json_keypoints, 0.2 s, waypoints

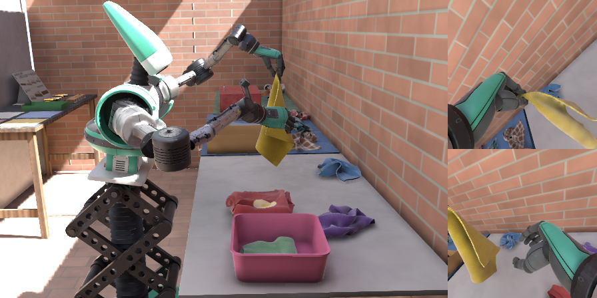R 534 -40 273, 15 80 -58, 98 -7 16, 40, tips 15 19 124, 21 74 125, 4 75 125, -13 75 122, -28 77 109. L 556 183 409, 27 13 -95, -96 14 -25, 0, tips 15 -44 125, 22 -54 127, 3 -48 125, -12 -47 122, -28 -49 109. Base. Camera 348 -1544 600, 0 96 -27, 100 0 -2
{"right": {"points": [515.3, -136.4, 342.8, 504.0, -38.2, 268.4, 563.5, -42.5, 278.2], "thumb": [15.3, 19.1, 124.1], "index": [20.9, 74.3, 125.3], "middle": [3.9, 74.7, 125.1], "ring": [-13.0, 74.9, 121.9], "little": [-27.6, 76.8, 109.1]}, "left": {"points": [523.8, 166.8, 523.7, 546.9, 184.2, 406.8, 566.0, 181.3, 411.8], "thumb": [15.2, -44.4, 125.1], "index": [22.2, -54.0, 126.7], "middle": [2.8, -48.0, 125.4], "ring": [-12.5, -47.4, 121.9], "little": [-27.9, -48.9, 109.4]}, "base": [0.0, 0.0, 0.000]}

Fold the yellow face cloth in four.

{"right": {"points": [509.1, -121.7, 339.2, 503.9, -21.2, 267.1, 562.9, -28.9, 277.4], "thumb": [15.5, 18.9, 124.0], "index": [21.7, 74.0, 125.0], "ring": [-13.0, 74.7, 121.8], "little": [-27.7, 76.6, 109.2]}, "left": {"points": [526.0, 167.3, 523.3, 547.3, 186.8, 406.4, 566.6, 185.8, 411.4], "thumb": [20.1, -84.7, 102.6], "index": [18.2, -26.5, 113.3], "middle": [5.2, -37.1, 119.2], "ring": [-12.5, -47.6, 121.9], "little": [-27.7, -49.2, 109.4]}, "base": [0.0, 0.1, 0.000]}
